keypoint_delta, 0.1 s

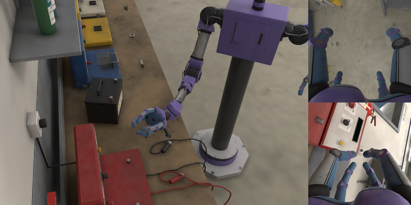R -42 1156 1007, -65 -31 -70, 0 -92 40, 37, tips 0 -29 179, 29 0 179, 0 28 179, -29 0 179. L 834 970 1070, -1 81 -59, -95 18 27, 195, tips 0 110 179, 110 0 179, 0 -110 179, -110 0 179. Camera 1355, 2 70 71, 100 -3 0

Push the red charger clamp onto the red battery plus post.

R516503472490531506465529517t500500500i501500500m500500500r500500500 L500500500499499500499500499
